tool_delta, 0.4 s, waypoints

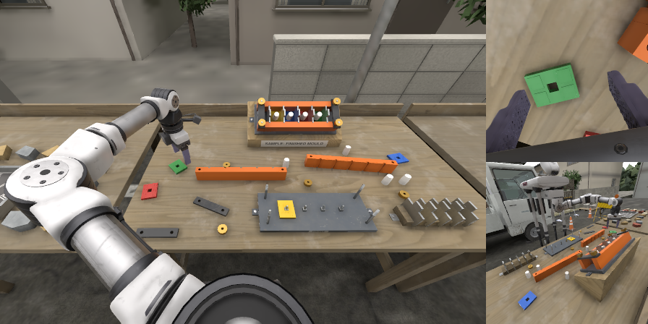R -235 499 536, 0 100 -1, 66 -1 -75, 80. Base. Head 0 45. Camera 573, 0 71 71, 100 0 0

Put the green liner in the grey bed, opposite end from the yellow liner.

R492478506501500499500 B500500500
